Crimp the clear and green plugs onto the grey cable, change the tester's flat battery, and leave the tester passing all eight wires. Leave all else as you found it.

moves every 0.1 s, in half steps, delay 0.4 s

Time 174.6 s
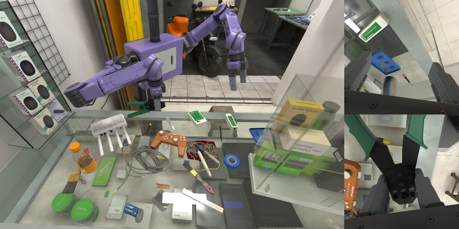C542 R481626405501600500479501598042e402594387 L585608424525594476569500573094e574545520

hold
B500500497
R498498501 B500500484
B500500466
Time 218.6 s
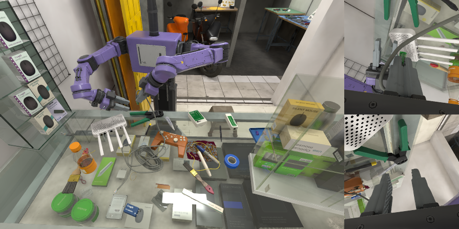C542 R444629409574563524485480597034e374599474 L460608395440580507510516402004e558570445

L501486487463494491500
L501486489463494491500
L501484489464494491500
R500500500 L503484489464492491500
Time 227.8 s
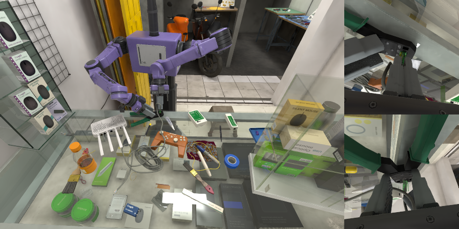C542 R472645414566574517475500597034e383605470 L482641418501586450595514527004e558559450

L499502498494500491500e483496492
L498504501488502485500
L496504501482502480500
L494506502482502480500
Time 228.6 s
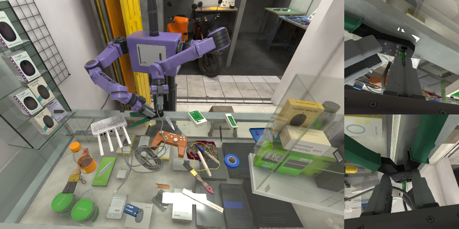C542 R472645414566574517476500597034e383605470 L483642418508582443596508525004e551557448

L498506501497502495500
L500506500502508499500
L500508500
L500510500503502503500
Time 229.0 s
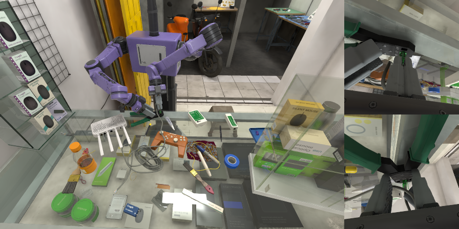C542 R472645414566574517476500597034e383605470 L482642418516576437597501526004e544554448

L498514501502498501500
L498514501e496508493
L498514501e498510492
Le502510493
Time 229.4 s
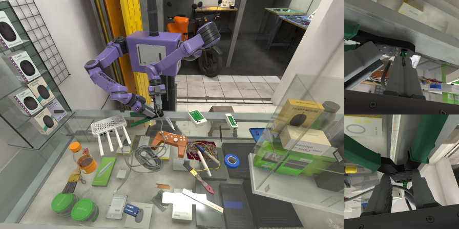C542 R472645414566574517476500597034e383605470 L482642419515575435597500523004e542553448

L498510501
hold
hold
L498516501
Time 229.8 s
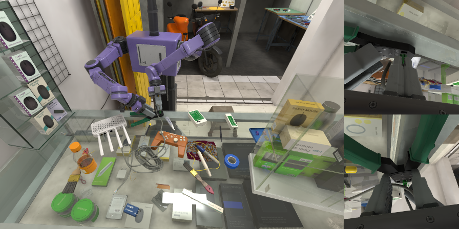C542 R472645414566574517476500597034e383605470 L482643419516574435597500524004e541554447

L498520501
L498526501
L498530501
hold
hold
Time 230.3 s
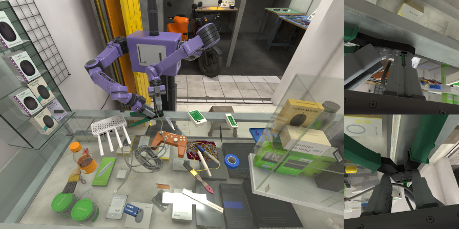C542 R472645414565574516476500597034e383605470 L482643419516574434597500524004e541554447

hold
L500510500
L500502500
hold
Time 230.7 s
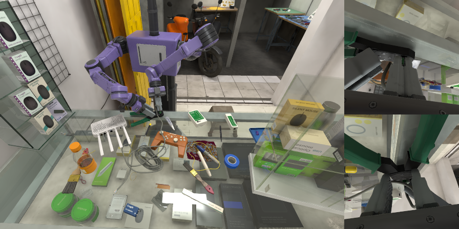C542 R472645415565574516476500597034e383605470 L482645419516573434597500524004e540555446

hold
L498502499
hold
hold
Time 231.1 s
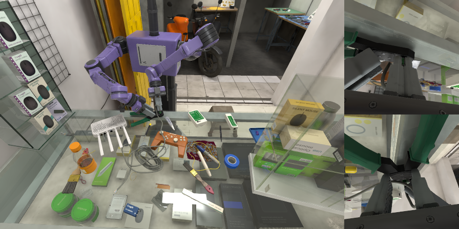C542 R472645415566574517476500597034e383605470 L482645419516574435597500524004e540555446

L498502499501500502522
hold
hold
hold
hold
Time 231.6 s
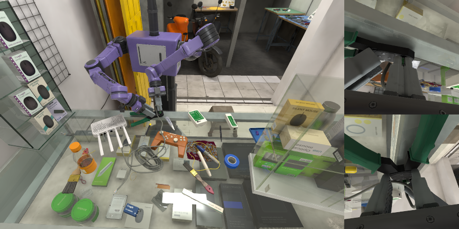C542 R472645415566574517476500597034e383605470 L482645419516575436597500524004e541555447

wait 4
R499508498
R499496498
R493480498
R471456493506508509500
R444440490513516519500 L499496502
R425438489523530533500e485432500 L496484516
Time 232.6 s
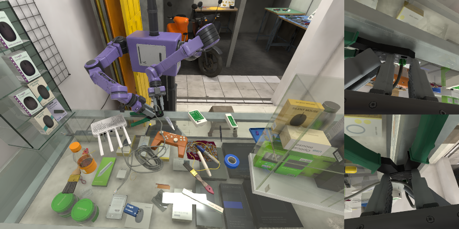C542 R472645415566574517475500597034e383605470 L482645419515575436597501524026e541555446

R421444490528540544466 L493468529
R419450492530548550500 L491456537e499472519
R417454493526550553500 L489454538503502497500e501472518
R415456491524554554500 L482456527514514490500e512486513
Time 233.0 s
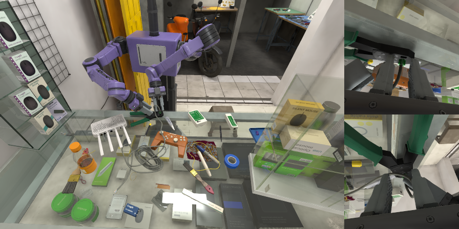C542 R466638413561578517482493598034e380596470 L481645419515575436597501524026e541554447

R415458491521556555500 L474458511526530481540e522502505
R413460492516558554500 L463466487537544476540e528522490
R416462493512558553500 L459474469541552475540e524536479
R417466493506558552500 L452482453543558476532e509548471
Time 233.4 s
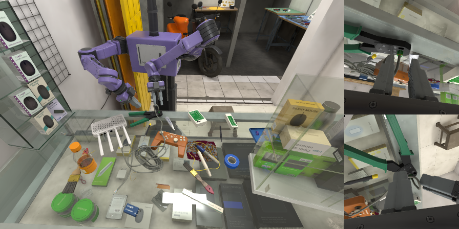C542 R453630412543589516511477597000e380585470 L480638424515576436597501524026e541550450

R422468494502558553500 L448486443544562478500e493552467
R424470495497558552500 L445490434543564482500e480554464
R429472496495560553500 L445494432540564487500e470556464
R435474496490560550500 L447502431539566490500e460558465
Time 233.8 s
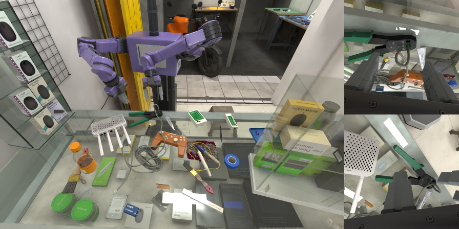C542 R438622411518597515551477583000e382572472 L474631424513585449599485500071e545553449

R443478496486558549500 L450510435538566494500e452562467
R450480497481552546500 L455518439537568499500e449564470
R456484499482546542500 L460526449535566501500e448562476
R473488499487530528500 L469536461528552503500e454558481
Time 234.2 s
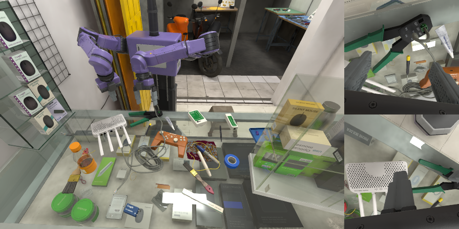C542 R424617409492599513582499558000e387562475 L465629413508595470588480458094e542562443

L478544473518536504500
L488534487507518502500
L497518495
R501500502
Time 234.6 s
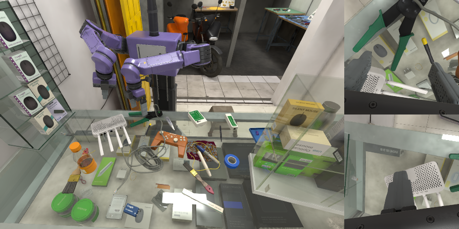C542 R414613409465593510592532523000e394554477 L455632401501600495559495420094e531576436

L500500500
L500500500500500500500
hold
hold
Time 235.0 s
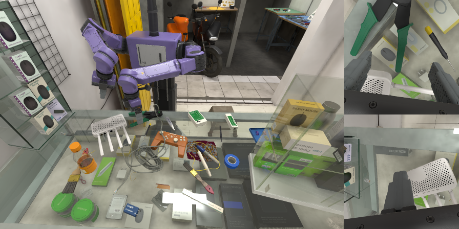C542 R413612408462592510592535520000e395554477 L453638398500600501550501413094e529579436

L496514501500498500460
L494530502500496500460
L493544504500496500460
L494546502
